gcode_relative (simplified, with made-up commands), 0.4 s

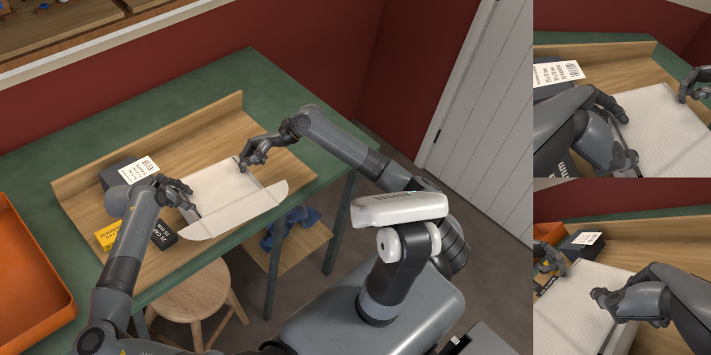R 617 -209 105, -31 69 -65, 95 18 -26, 0, tips 63 47 112, 25 65 124, 6 44 75, -13 40 67. L 631 -13 109, -41 -65 -64, -91 32 25, 24, tips 17 -18 123, 26 -74 125, 6 -44 75, -13 -40 67. Base. Camera -96 396 1167, 48 -45 -76, -63 -77 6

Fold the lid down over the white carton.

T1 G91 G1 X-9.2 Y1.3 Z0.4 A-0.3 B0.5 C-1.0 S0.6
T1 M100 (thumb) 12.4 2.4 -9.0
T1 M100 (index) 0.0 -0.2 0.8
T2 G91 G1 X-8.0 Y0.4 Z-0.1 A1.0 B-0.2 C0.5 S19.6
T2 M100 (thumb) 0.1 -4.0 0.1
T2 M100 (index) -0.4 5.1 0.1
